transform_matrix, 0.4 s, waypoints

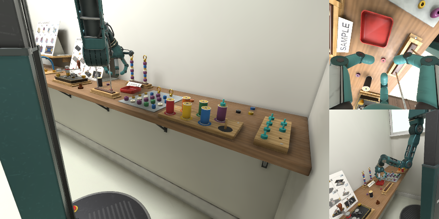R 232 371 92, 0 -1 -100, -94 -35 0, 48, tips 0 -33 137, 28 16 137, -28 16 137. Base. Camera 12 -619 278, 43 83 -36, 89 -46 3
matrix: 0.354 -0.935 0.003 0.232 -0.935 -0.354 -0.010 0.371 0.010 0.000 -1.000 0.092; gripper: 0.048; thumb: 0.000 -0.033 0.137; index: 0.028 0.016 0.137; middle: -0.028 0.016 0.137
base: 0.000 0.000 0.000

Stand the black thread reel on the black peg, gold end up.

matrix: 0.389 -0.921 -0.001 0.166 -0.921 -0.389 -0.001 0.515 0.000 0.001 -1.000 0.089; index: 0.028 0.017 0.137
